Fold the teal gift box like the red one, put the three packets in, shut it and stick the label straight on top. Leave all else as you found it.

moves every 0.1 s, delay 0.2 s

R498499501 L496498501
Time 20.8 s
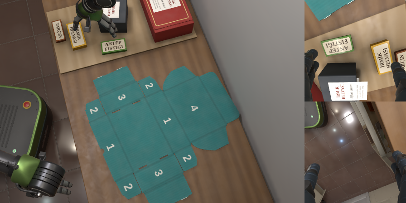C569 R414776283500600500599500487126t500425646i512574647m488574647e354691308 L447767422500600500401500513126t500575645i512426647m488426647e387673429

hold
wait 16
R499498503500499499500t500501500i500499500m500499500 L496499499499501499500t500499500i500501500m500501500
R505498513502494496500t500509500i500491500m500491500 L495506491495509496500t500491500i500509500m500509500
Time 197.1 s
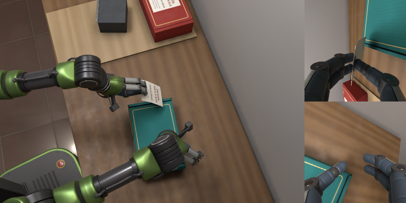C569 R530764308555583499556462426030t500476645i512523646m488523647e430713257 L491757355582557511444582494000t500505644i512492646m488492646e369716344

R482493524507521520500 L501503461501499495500
R480491526506521521500 L501504461500499494500
R478490526506520521500 L501505461500499494500
R477489526506520521500 L501505461500499494500
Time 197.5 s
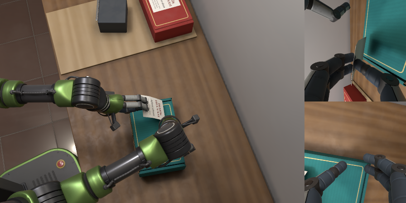C569 R525763315536593496543479412030t500476645i512523646m488523647e436710261 L492758343584553513447585494000t500505644i512492646m488492646e368717341

R476487527506519521500 L501505461500498494500
R480488523504515518500 L500503468500499494500
R487492513502509511500 L499501481
hold
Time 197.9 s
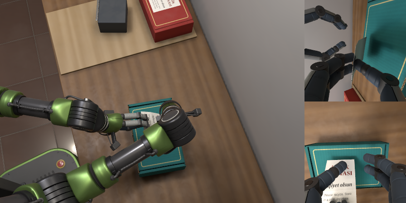C569 R516759325507600497521496402030t500476645i512523646m488523647e440708266 L493760327587546515455589493000t500505644i512492646m488492646e368717339

Li500510496
hold
hold
hold
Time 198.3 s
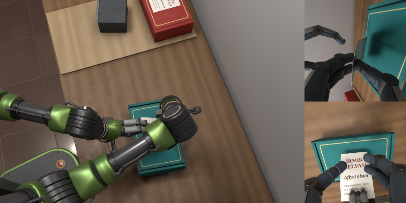C569 R514757328500600498516498401030t500476645i512523646m488523647e442706267 L493760324589544515457590493000t500505644i512492646m488492646e367717338

hold
hold
L498500501
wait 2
L499499500
hold
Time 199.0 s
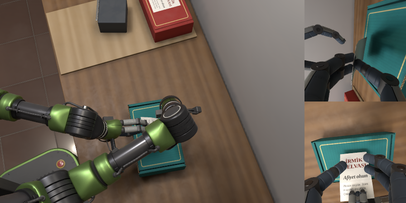C569 R514757327500600498516498401030t500476645i512523646m488523647e442706267 L493760325589544515457590493000t500505644i512492646m488492646e367717338

L500499500
L504502500
L508506500
L510511500
R499501500 L509516499501500499500
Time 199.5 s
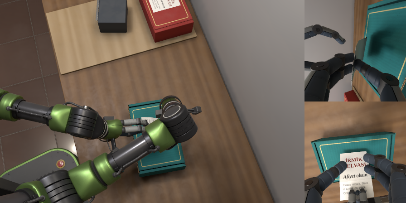C569 R514757327500600498516498401030t500476645i512523646m488523647e442706267 L494761325589544515457590493000t500505644i512492646m488492646e368717338

R498507500 L502519499
R497513500 L495520498
R496518499 L489519498
R496520499 L487519498
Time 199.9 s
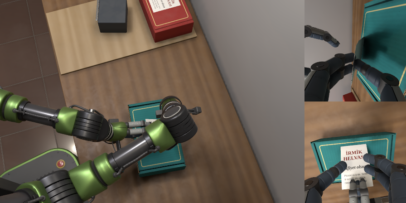C569 R514758328500600498516498401030t500476645i512523646m488523647e442707267 L497765324589543516457590494000t500505644i512492646m488492646e371716338

R497520500 L488517498
R497519500 L491514499
R498513500 L495509499
Lt500493497i500510495m500509496
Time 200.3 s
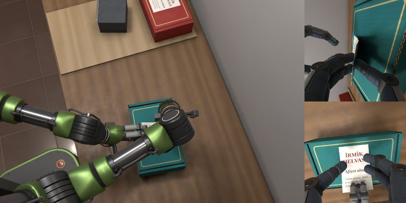C569 R513765327500600498516498401030t500476645i512523646m488523647e441707267 L493772324589543516457590494000t500505644i512492646m488492646e369716338

hold
hold
hold
hold
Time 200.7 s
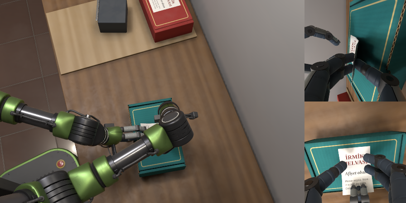C569 R513769327500600498516498401030t500476645i512523646m488523647e441707267 L492775324589543516457590494000t500505644i512493646m488492646e368717338

hold
R498499500
hold
hold
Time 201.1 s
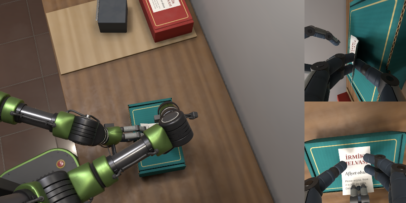C569 R513769327500600498516498401030t500476645i512523646m488523647e441707267 L492775324589543516457590494000t500505644i512493646m488492646e368717338

hold
R498506500 L499499500
R497514500 L500499501500499500500
R497518500
R498518500
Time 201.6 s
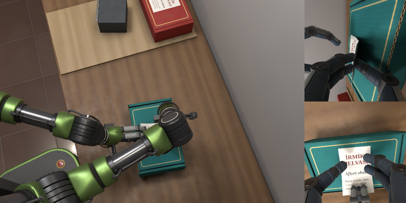C569 R512770327500600498516498401030t500476645i512523646m488523647e441707267 L492775324589543516457590494000t500505644i512493646m488492646e368716338

R499516500
R499514500
R499511500
R499509500
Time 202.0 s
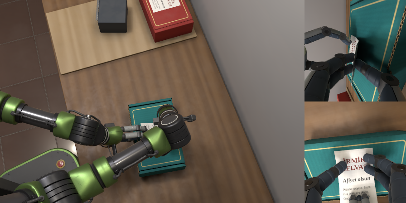C569 R512776327500600498516498401030t500476645i512523646m488523647e441707267 L493775324589543516457590493000t500505644i512493646m488492646e369716338

R499508500
R498509499
R499509499t500498501
R499510498
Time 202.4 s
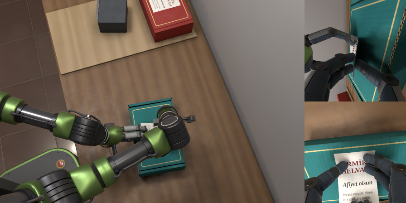C569 R512778328501600499516499401028t500478645i512523646m488523647e442706267 L492775324589543516457590493000t500505645i512493646m488492646e369716338

Rt500497502
Rt500496502i500500501
Rm500499500
Rt500495502
hold
Rt500494502 Lt500494497i500508496m500506497
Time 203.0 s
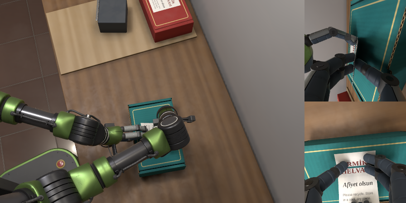C569 R512778328501600499516499401028t500478645i512523646m488523646e442706268 L493775324589543516458590493000t500505645i512493646m488492646e369716338

Rm500499501 L500500500t500498499i500503499m500502499
Rt500494503i500501502 Lt500501500i500499500m500499500
Rt500493503 L501500500t500502500i500498500m500498500
Lt500503500i500496500m500496500
L500500500t500504500i500495500m500495500
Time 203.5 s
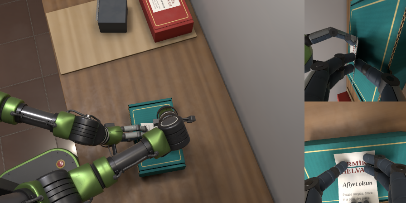C569 R512778328501600499516499401028t500478645i512522646m488523647e442706268 L493775324589543516457590493000t500507645i512492646m488492646e369716338

Rt500493502i500502501 L498500499t500515500i500489500m500489500
Rt500492502 L496500499t500516500i500492501m500492501
Ri500503501m500501500 L494500499t500514500i500494501m500494501
L493500499t500508499
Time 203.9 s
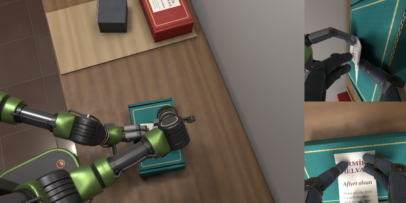C569 R512778328501600499516499401028t500477645i512522647m488522647e442706268 L492775324589543516457590493016t500517645i512484646m488484646e369716338

Rt500491502 L491501498t500504499
L490502498t500502499
R498510499i500504501 L488502498t500500499
Rt500491503m500501500 L488502498
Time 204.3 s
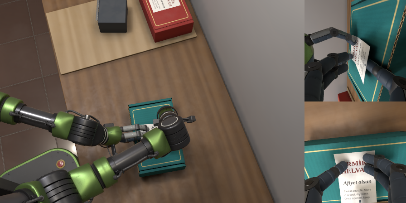C569 R512778328501600499516499401028t500477645i512522646m488522647e442706267 L492774324589542516458591493028t500526645i512481647m488481647e368716338

Rt500490503 L487502498t500499500
Lt500498500
Lt500497499
Rm500501500 Lt500497499
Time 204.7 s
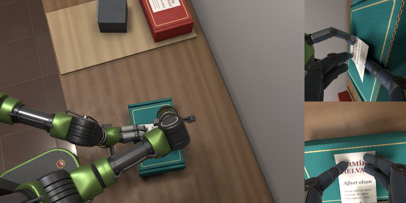C569 R512778328501600499516499401029t500477645i512523646m488523647e442706267 L491774323589542516459591493028t500525646i512481647m488480647e367717338

Rt500489503i500504502 Lt500497499
Lt500496499
Lt500497498
Rt500489503 Lt500499500
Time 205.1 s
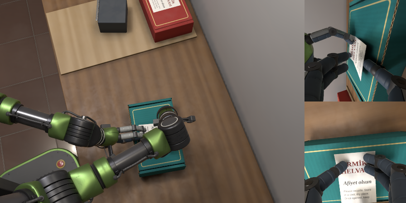C569 R512778328501600500516500401029t500477645i512523646m488523647e442706267 L489775323589542516458591494025t500523646i512481647m488480647e366717338

R497507499t500489503m500499500 L496499500
R496502498 L490498499
R493496498 L480494497
R488490498499500501500t500489502i500504501 L471490495
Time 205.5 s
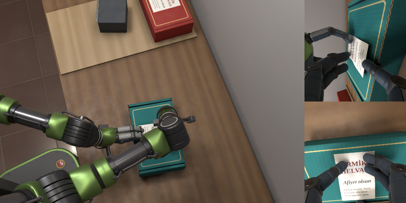C569 R512778328501600500516499401030t500476646i512523647m488523647e442706267 L487774323589543516457590493024t500521645i512481647m488480647e365717339

R481489498t500493501i500500499 L464485494
R475492496t500503499i500497499 L461481493
R475500495t500509498i500497499 L463480493
R481507496t500509498 L468481494
